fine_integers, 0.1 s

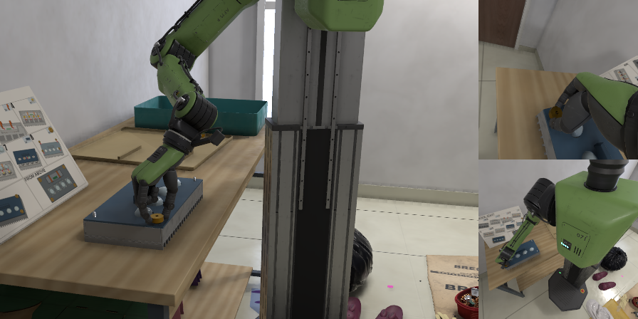R 314 -441 68, 0 0 -100, 47 -88 0, 12, tips 14 28 124, 16 64 125, 6 45 69, -10 42 62. Base. Camera 1254 -411 461, -95 14 -28, 14 99 2
31392,-44089,6806,-30465,-7581,-68,1190,1426,2773,12435,1588,6450,12521,636,4477,6912,-1000,4207,6176,0,0,0

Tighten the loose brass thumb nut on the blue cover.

31408,-44072,6802,-30499,-7512,-75,1665,1551,2414,12438,1542,6915,12526,635,4473,6829,-999,4206,6185,1,0,5
